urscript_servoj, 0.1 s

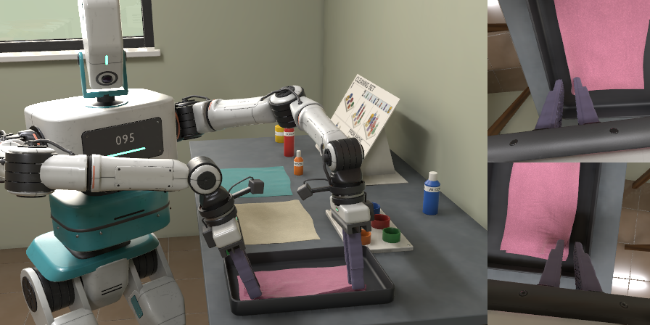R joints 102 12 -102 79 -79 63 9, 543 51 40, 18 29 -94, 84 -54 0, 18. L joints 105 23 -115 54 -72 74 -96, 655 226 40, 17 -1 -99, -83 54 -15, 18. Torso joints 214. Base. Camera 1357 -613 654, -74 59 -32, 63 78 -2
servoj([1.7776, 0.2091, -1.7882, 1.3819, -1.3867, 1.0926, 0.1537]) # right
rq_move(220) # right
servoj([1.8269, 0.4020, -2.0094, 0.9409, -1.2513, 1.2891, -1.6704]) # left
rq_move(219) # left
set_torso([0.214])
set_base([0.000, 0.000, 0.0000])

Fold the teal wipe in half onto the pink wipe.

servoj([1.8284, 0.1978, -1.7542, 1.3815, -1.3506, 1.1496, 0.1476]) # right
rq_move(212) # right
servoj([1.9054, 0.4357, -2.0341, 0.9911, -1.2101, 1.3318, -1.6528]) # left
rq_move(211) # left
